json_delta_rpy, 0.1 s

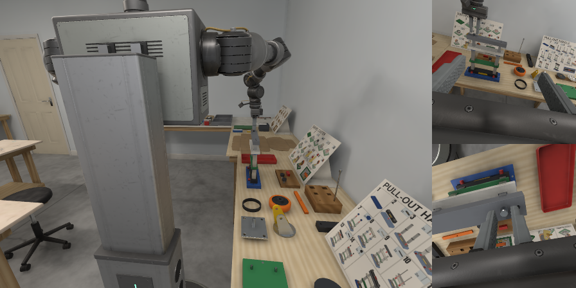R 621 -376 1063, 1 -1 -100, 100 -2 1, 22. L 469 72 1182, 0 -99 -16, -100 0 0, 110. Base. Camera -530 -279 1353, 94 11 -33, 11 -99 -2

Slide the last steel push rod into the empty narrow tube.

{"right": {"position": {"x": -12.0, "y": -11.5, "z": 6.8}, "rotation": {"roll": 0.0, "pitch": 0.0, "yaw": -3.6}}}
